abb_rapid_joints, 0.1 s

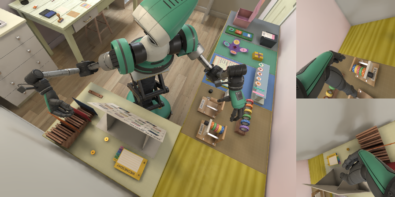R joints -30 40 91 108 106 -100 82, 261 -540 1057, 60 78 -20, 41 -52 -75, 16, tips 15 31 125, 21 62 126, 5 62 126, -12 62 122, -27 64 109. L joints 64 29 -19 112 36 -115 29, 540 204 1055, 0 0 -100, -100 0 0, 96, tips 15 12 123, 21 -106 124, 4 -106 125, -13 -107 122, -28 -104 102. Torso joints 205. Base. Camera 673 -336 1739, -44 23 -87, 39 92 5
T_ROB_R: MoveAbsJ [-30.2,39.9,91.0,107.8,105.6,-100.4,81.6], vmax, fine, tool0;
T_ROB_R: g_MoveTo 15.6;
T_ROB_R: Set_thumb [14.9,31.4,124.5];
T_ROB_R: Set_index [20.6,62.1,125.6];
T_ROB_R: Set_middle [4.6,61.9,125.8];
T_ROB_R: Set_ring [-12.3,62.1,121.8];
T_ROB_R: Set_little [-27.3,64.3,108.7];
T_ROB_L: MoveAbsJ [64.1,28.8,-19.0,111.6,36.0,-115.4,29.3], vmax, fine, tool0;
T_ROB_L: g_MoveTo 96.0;
T_ROB_L: Set_thumb [15.0,12.0,123.1];
T_ROB_L: Set_index [21.1,-105.7,124.2];
T_ROB_L: Set_middle [3.9,-106.2,125.3];
T_ROB_L: Set_ring [-12.6,-106.9,121.5];
T_ROB_L: Set_little [-28.2,-104.4,102.2];
Set_torso [204.5];
Set_base [0.0,0.0,0.0];

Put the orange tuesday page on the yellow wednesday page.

T_ROB_R: MoveAbsJ [-33.8,36.9,96.6,100.5,111.2,-100.3,67.7], vmax, fine, tool0;
T_ROB_R: g_MoveTo 15.7;
T_ROB_R: Set_thumb [15.0,31.0,124.5];
T_ROB_R: Set_middle [4.6,62.0,125.8];
T_ROB_R: Set_ring [-12.2,61.4,121.3];
T_ROB_R: Set_little [-27.9,63.9,108.7];
T_ROB_L: MoveAbsJ [64.2,28.8,-19.1,111.6,35.9,-115.4,29.3], vmax, fine, tool0;
Set_base [-0.1,0.0,0.0];
